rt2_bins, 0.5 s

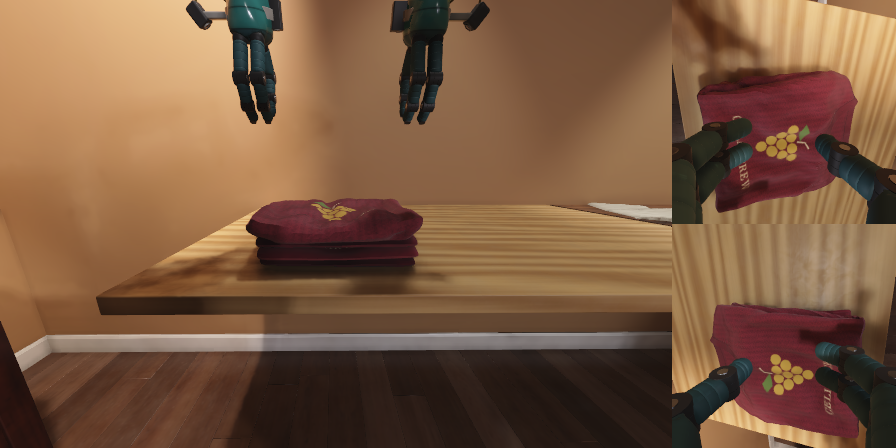R 602 -124 259, 32 0 -95, -95 1 -32, 52, tips 0 -35 145, 12 34 147, -12 34 147. L 599 119 260, 33 0 -95, 95 0 33, 52, tips 0 35 146, 12 -34 146, -12 -34 147. Base. Head 0 14. Camera 190 0 164, 97 0 -24, 0 -100 0

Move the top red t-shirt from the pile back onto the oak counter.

0 86 133 99 128 98 128 148 128 128 128 128 128 128 128 128 128 85 124 99 127 98 127 148 128 128 128 128 128 128 128 128 128 128 128 128 128 128
